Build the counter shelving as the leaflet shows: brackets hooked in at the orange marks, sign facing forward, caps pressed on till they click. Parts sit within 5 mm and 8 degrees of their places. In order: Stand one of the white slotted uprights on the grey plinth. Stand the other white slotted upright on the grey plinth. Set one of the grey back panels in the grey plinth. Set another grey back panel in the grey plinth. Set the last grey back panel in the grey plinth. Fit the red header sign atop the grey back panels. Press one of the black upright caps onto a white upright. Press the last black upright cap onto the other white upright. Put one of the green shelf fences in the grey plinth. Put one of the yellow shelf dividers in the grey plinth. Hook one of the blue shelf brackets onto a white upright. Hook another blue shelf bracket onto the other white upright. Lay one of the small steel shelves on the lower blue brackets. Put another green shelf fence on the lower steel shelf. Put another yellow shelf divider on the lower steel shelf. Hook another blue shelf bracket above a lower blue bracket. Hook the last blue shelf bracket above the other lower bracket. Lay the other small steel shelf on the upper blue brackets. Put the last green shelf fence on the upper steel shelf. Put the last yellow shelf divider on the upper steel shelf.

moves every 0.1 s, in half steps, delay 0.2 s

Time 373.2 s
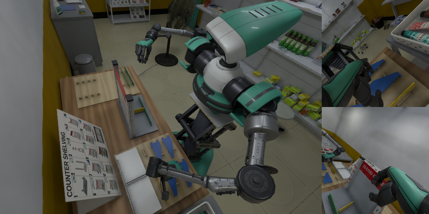C549 R485623444487586450453450427024t515528624i523566625m506566625r490540566l479539560e576611515 L532697303501600500404501473034t515487609i515420611m506456575r490460566l478461560e580619279

hold
hold
L501514504499500503500
L502528506497502503500
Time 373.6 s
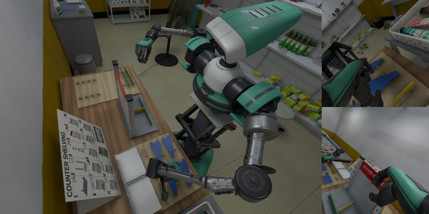C549 R485623444487586450453450427024t515528624i523566625m506566625r490540566l479539560e576611515 L532700303500600500404500473034t515487609i515420611m506456575r490460566l478461560e579620280

L504536505
L500534500
L500530500
L500526500
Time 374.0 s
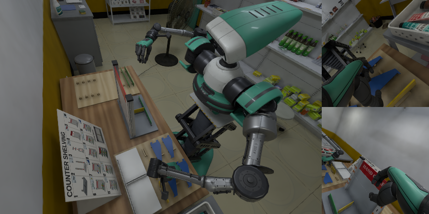C549 R485623444487586450453450427024t515528624i523566625m506566625r490540566l479539560e576611515 L532705304499600499403499474034t515487609i515420611m506456575r490460566l478461560e579622280

L500514500
L500504500498500501500
L500500500
hold
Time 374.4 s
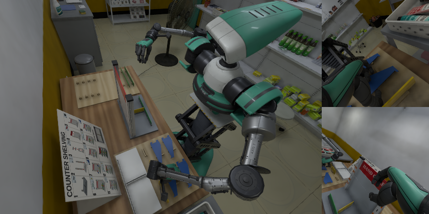C549 R485623444487586450453450427024t515528624i523566625m506566625r490540566l479539560e576611515 L532710304499600499404499474034t515487609i515420611m506456575r490460566l478461560e578625281

Lt501497498i501503497
Lt501495497i501505497
hold
Lt500496499i500504500
Lt501495500i501505500
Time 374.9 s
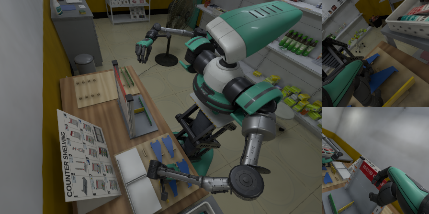C549 R485623444487586450453450427024t515528624i523566625m506566625r490540566l479539560e576611515 L532710304499600498404498474030t516484608i516422608m506456575r490460566l478461560e578625281

Li501505500
Lt500501500i500501500
Lt500499499i500503499m500500499r500500499l500500499
Lt500497499i500504498m500500497r500500497l501500497
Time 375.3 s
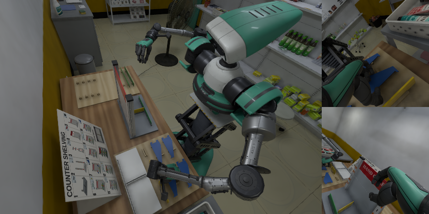C549 R485623444487586450453450427024t515528624i523566625m506566625r490540566l479539560e576611515 L532709304499600498404498474024t517480607i517427608m506456575r490460566l478461560e578625281

hold
Lt500496499m500500497r500500497l501500497
Lt500495499i500504499m500500497r500500497
Lm500500497l500499498
R499498498499500498500t500502500i500498500m501498500 L500496500m500500497r500499498
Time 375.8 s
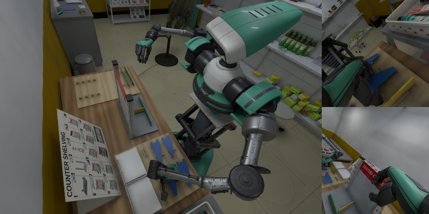C549 R485623444487586450453450427024t515528624i523566625m506566625r490540566l479539560e576611515 L532710304499600498404498474024t516480607i517427607m506456571r490460563l479461557e578625281

R495490485499498490500t501505499 L501478502
R489478468495494478500t500501500 L499454503501500502500e507472489
R481466449492490465500 L488432515499508504500i501505499m500500499r500499499l500500499
R475458432491488454500 L473420528497518509500
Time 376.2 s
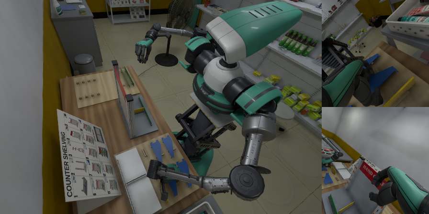C549 R484622443490586449452451427020t515529624i523565625m507565625r490540566l479539560e575610516 L532708304499600498404498474024t516480607i517427608m506456568r490459561l479460555e578624281

R473458418493488448500 L459416547494528515500
R477464411496488442500 L450416559494536519500
R481476405502488442500 L451416569492542520500
R485488399508490442500 L458414571488544521500
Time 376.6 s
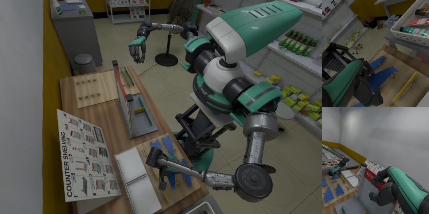C549 R481614430519581445445463425020t515529624i523564625m507565625r490540566l479539560e553603518 L527693309492600496402491485023t516480607i517427608m506456567r490459560l479460554e577617280

R490498396517492444500 L472414573484546522500e458450520
R496502392522492446500 L482414571482548521500e456424525
R501502390527496449500 L495416567479550520500e460404530
R509504387534498451500 L506424561476548516500e465404535
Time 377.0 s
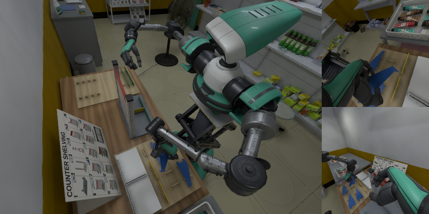C549 R479611411555569452441491420020t515529624i523564625m507565625r490540566l479539560e524603510 L518676323475597494404477516023t516480607i517427608m506456567r490458560l479460554e569610283

R515502386540500457500 L516434549475544515500e476410535
R520502384544504462500e411490386 L521446537477540512500e485420537
R525502386548508467500e427478383 L519462525482530508500e493434530
R530500389552510472500e441468379 L514474516487520504500e493458523
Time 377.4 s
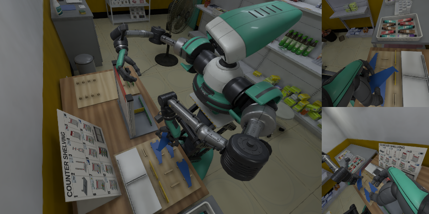C549 R481611389578554468447529421020t515529624i523564625m507565625r490540566l479539560e500606491 L518660336460591489419471551023t516480607i517427608m506456567r490458560l479460554e562591290

R535506391554514480500e454464374 L507488508e497482511
R539512394554516486500e469458375
R540522400554520492500
R542530406554522499500 L502498499500500500500
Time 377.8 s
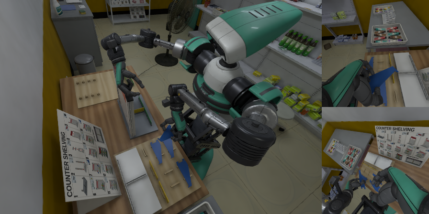C549 R487611366587546480452565441020t515529624i523564625m507565625r490540566l479539560e487601466 L520654340454588487430473566023t516480607i517427608m506456567r490458560l479460554e561581295

R544550416554522503500 L503500501
R539564426548520505500
R526580451531514504500
R513588477513508502500e500518475
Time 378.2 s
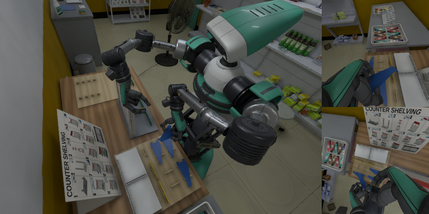C549 R495618347586549486449583477020t515529624i523564625m507564625r490540566l479539560e485593441 L521654339455588487430474566023t516480607i517427608m506456567r490458560l479460554e560581295

R505576496503504501500
R501552502
R501524502
hold
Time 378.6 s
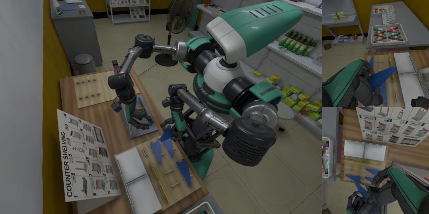C549 R498635340584552488447584494020t515529624i523564625m507564625r490540566l479539560e485596432 L520654339455588487430474566023t516480607i517427608m506456567r490458560l479460554e560581295

hold
hold
hold
hold
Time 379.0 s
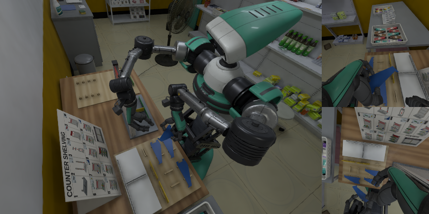C549 R499638340584553487446584493020t515529624i523564625m507564625r490540566l479539560e485597433 L520654339454588487430473566023t516480607i517427608m506456567r490458560l479460554e560581295

hold
R501498502
L501498502
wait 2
R500500500
R510506499 L500500500501500497500t501495498i500504499
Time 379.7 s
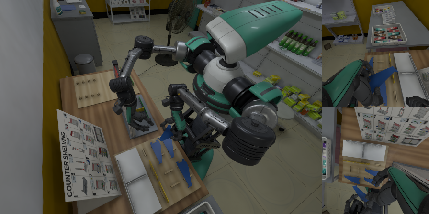C549 R498638341584553487446584493020t515529624i523564625m507564625r490540566l479539560e485597433 L520654340455588487430474566023t516480607i517427608m506456567r490458560l479460554e560581295

R526514496 L501500502503500497500
R544522492 L503500501505500496500
R554526490
R556528490
R552528491
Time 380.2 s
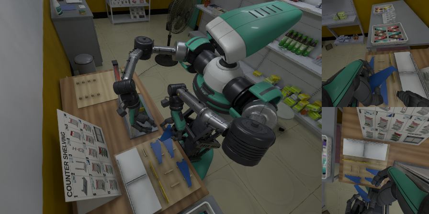C549 R503640340584553487446584493020t515529624i523564625m507564625r490540566l479539560e485598433 L520654340456589489429474566023t517479606i516427608m506456567r490458560l479460554e561582295

R544526494
R536522494500502500500
R524514496
hold
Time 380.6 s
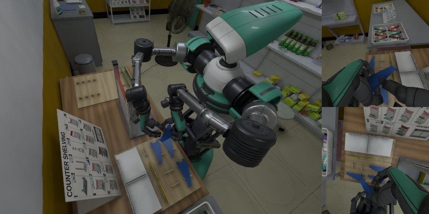C549 R513646338584553487446584493020t515529624i523564625m507564625r490540566l479539560e485600432 L521654340457589489429474565023t517479606i516427608m506456567r490458560l479460554e561582294

hold
hold
Rt500505500i500496500m500495500
hold
Rt500505500i500495500m500495500
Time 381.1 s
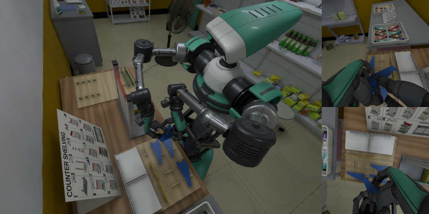C549 R516648337584553486446584494020t515529624i523564625m507564625r490540566l479539560e485601431 L521654340456589489429474565023t517479606i516427608m506456567r490458560l479460554e561582294

Rt500505500i500495500m500495500
Rt500505500i500495500m500495500
Rt500505500i500495500m500495500
Rt500505500i500495500m500494500
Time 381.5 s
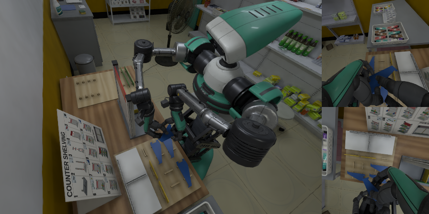C549 R516648337584553486446584494009t515535625i523559625m507558625r490540566l479539560e485601431 L521654340456589489429474565023t517479606i516427608m506456567r490458560l479460554e561582294

Rt500505500i500495500m499499500
Rt501506498i500498499m499497498
Rt501513494i499495497m499494496r500500497l501500498
Rt502519492i498493496m499490495
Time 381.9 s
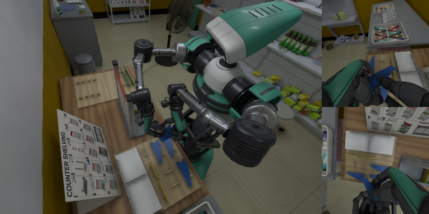C549 R516648337584553486446584494000t515539625i524553626m507554626r490540566l479539560e485601431 L521654340457589489429474566023t517479606i516427608m506456567r490458560l479460554e561582294

Rt502517492r500500497l501500497
Rt502517493i498492497r500500497l501500497
hold
Rr500500497l500500498
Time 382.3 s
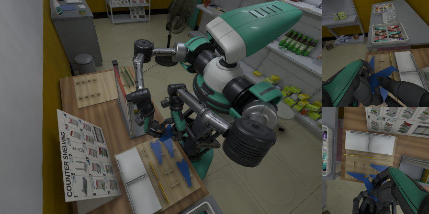C549 R516648337584553486446584494000t515541624i524553625m506554625r490540563l479539557e485601431 L521654340456589489429474566023t517479606i516427608m506456567r490458560l479460554e561582294

Rr500500497l500500498
hold
Rr500501497l500501498 Lt500498499i500503499
Lt499500500i500501500
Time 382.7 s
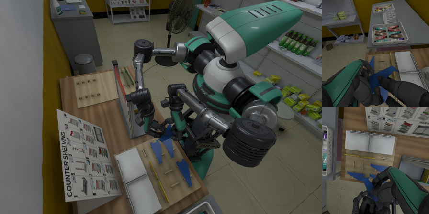C549 R516648337584553487446584494000t515541624i524553625m506554625r491540560l479539554e485601431 L521654340456589489429474566023t517479606i516427608m506456567r490458560l479460554e561582294

Lt500501500i500499500
Rr499501499l500501499 Lt500502500i500498500
Lt499503500i500497500
Lt498503501i499497500
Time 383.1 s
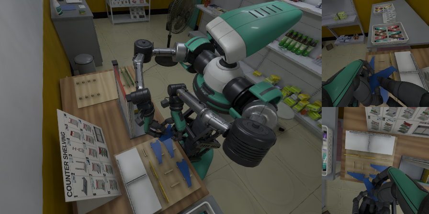C549 R516648337584553486446584494000t515541624i524553625m506554625r491541557l479540552e485601431 L521654340457589489429474566024t516480606i516426608m506456567r490458560l479460554e561582294

Rm500490495r500502499l500501499 Lt499508507i499492506m500500503r500500502l500500502
Lt500511513i499488514m500501505r500502503l500501504
Lt500510515i499489514m500500505r500502503
Lt500506509i500495508m500500504r500501503l501501503
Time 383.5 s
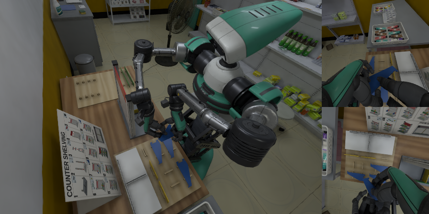C549 R516648337584553486446584494000t515541624i524553625m506554625r490543556l478542551e485601431 L521654340457589489429474565034t515486611i515419613m506456569r490459561l478460555e561582294

Lr500499503
Lr500500502l500500502
Lt500501500m500500501r500500502
hold
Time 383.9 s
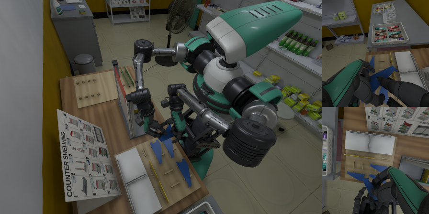C549 R516648337584553486446584494000t515541624i524553625m507554625r490543556l478542551e485601431 L521654340457589489429474565046t515494623i515411624m506456573r490460565l479461559e561582294

hold
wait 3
L503492501
L509480503e507484502
L516468505e515464506
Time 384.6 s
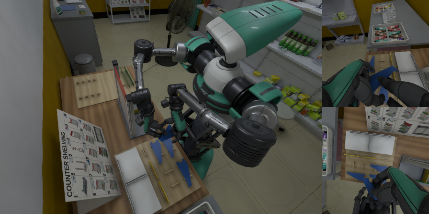C549 R516648337584553486446584494000t515541624i524553625m507554625r490543556l478542551e485601431 L521654340457589489429474565047t515495623i515411624m506456574r490460566l478461560e561582294

L521460506e520456508
L519462506
L514468504
L509480501
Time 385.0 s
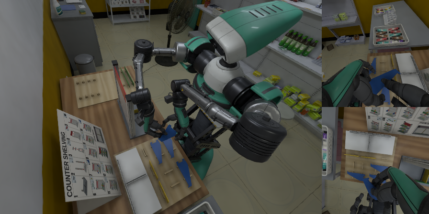C549 R516648337584553486446584494000t515541624i524553625m507554625r490543556l478542551e485601431 L524648341456589489429473566047t515495623i515411624m506456574r490460566l478461560e563576295

R500500500 L504492501
hold
hold
hold
L504486494504490499500
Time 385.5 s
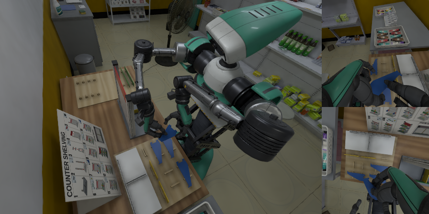C549 R516648337584553486446584494000t515541624i524553625m507554625r490543556l478542551e485601431 L525644341456589489429473566047t515495623i515411624m506456574r490460566l478461560e565574295

L509472489510476499500
L514456478518462498500
R502494499 L518448473522452497500e554496465
R502474499e502482499 L520442470526444496500e559496468
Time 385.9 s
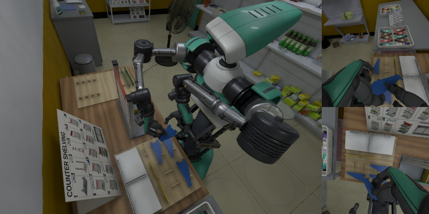C549 R516648337584553486446584494000t515541624i524553625m507554625r490543556l478542551e485601431 L527641340458590489422471556047t515495623i515411624m506456574r490460566l478461560e567573293

R499446503501498502500e503470501 L520444470526442496500
R492418515497492505500e503460514 L521450470527442497500
R486402534493482511500 L521456470527442497500
R477412565487468519500 L521466470526442496500
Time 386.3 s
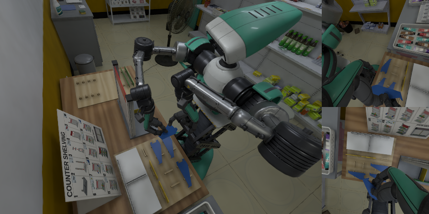C549 R516641338583554487445583493000t515541624i524553625m507554625r490543556l478542551e485598431 L531630334465593490407467517047t515495623i515411624m506456574r490460566l478461560e579573287

R469436590484456527500 L521476470526442496500
R461456606480448530500 L521486468526442496500
R460466608481446532500e506492601 L521492468526442496500e568532475
R463478609481446532500e510498606 L521498468526442496500e571532478
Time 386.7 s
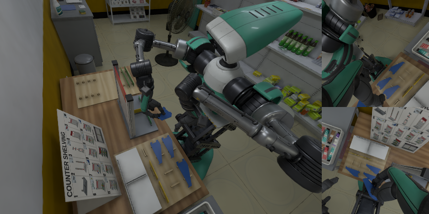C549 R511626352576565500437573472000t515541624i524553625m507554625r490543556l478542551e485591442 L535623327470595494409470472047t515495623i515411624m506456574r490460566l478461560e591577280

R467486608482446534500e520508609 L523498467527442497500e573534484
R465492609480446534500e529518613 L523500467527442497500
R465494611479446532500 L523500469528442497500
R465496611481446532500 L523498469528442495500
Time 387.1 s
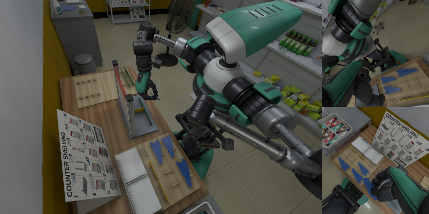C549 R502623375554583515439551440000t515541624i524553625m507554625r490543556l478542551e488591463 L540623321474597501428481433047t515495623i515411624m506456574r490460566l478461560e605584276

R465498611481448532500 L523500467526442496500
R465496611481448532500 L523500467527442497500
R466496613481448532500 L523500467527442497500
R466498613480446534500 L525500468526444496500
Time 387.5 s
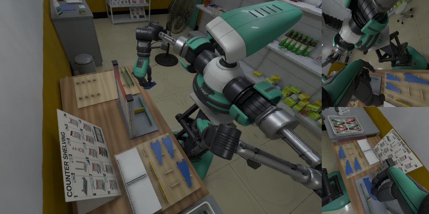C549 R494623398527595517456528414000t515541624i524553625m507554625r490543556l478542551e498597487 L544623314475596509461498408047t515495623i515411624m506456574r490460566l478461560e620594275

R464502613480446534500 L525500468526444496500
R465512615480448534500e621526571 L523500469527442497500
R465526615481448532500e620528555 L523500467527442497500
R464546613481448532500e613532540 L523500467527442497500
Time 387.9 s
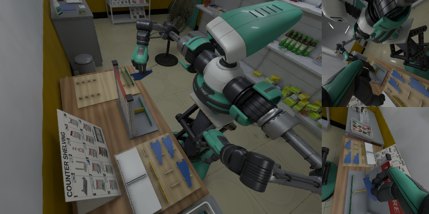C549 R486623420498600509487509401000t515541624i524553625m507554625r490543556l478542551e520603508 L549623308472595516501517401047t515495623i515411624m506456574r490460566l478461560e636604278

R465564609481450532500e600528528 L523498467526442496500e562554547
R469584597482456529500 L523500469526442496500e558556552
R474598580487464525500 L523500469527442497500
R483612556493474517500 L525502468527442497500
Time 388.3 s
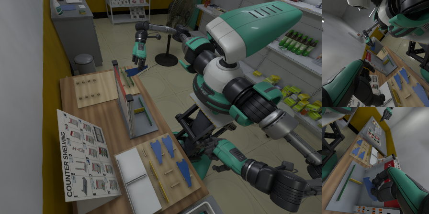C549 R478633442476597491521496402000t515541624i524553625m507554625r490543556l478542551e543609516 L553623302467592521541534415047t515495623i515411624m506456574r490460566l478461560e650615287

R490614533497484509500t502516494i498491496 L525500466526442496500
R496610514 L523500469526444496500
R499602503501498502500e496506499 L523500469527444497500
R494592496501500502500 L524500471527446497500
